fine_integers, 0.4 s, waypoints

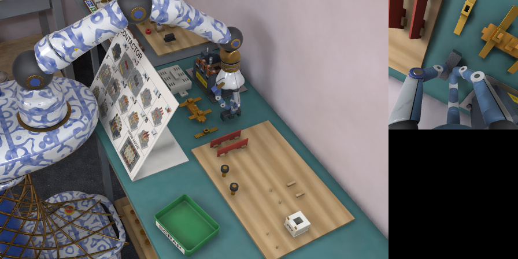R 632 -160 899, -1 -18 -98, 4 98 -18, 7, tips 0 -21 146, 5 4 146, -6 4 146. Base. Camera -54 -1100 2006, 35 59 -73, 88 -47 4
63200,-15951,89885,-661,-31230,2787,711,0,-2106,14646,463,423,14619,-596,428,14592,0,0,0

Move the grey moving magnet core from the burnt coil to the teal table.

63251,-15956,89266,-718,-31233,2828,691,0,-447,13862,-1430,-785,13183,1234,-681,13245,-22,13,0
